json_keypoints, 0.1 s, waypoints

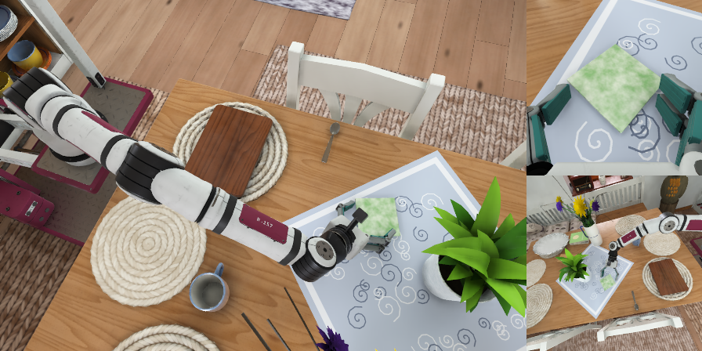R 1130 38 804, 41 67 -61, 88 -46 9, 104. Camera 1022 -261 1639, -20 36 -91, 93 35 -7
{"arm": {"points": [1080.8, -43.3, 877.7, 1075.5, 66.0, 798.6, 1185.2, 9.1, 809.8]}}

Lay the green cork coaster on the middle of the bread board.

{"arm": {"points": [1081.0, -41.3, 865.8, 1076.5, 68.3, 786.9, 1185.8, 10.8, 798.4]}}
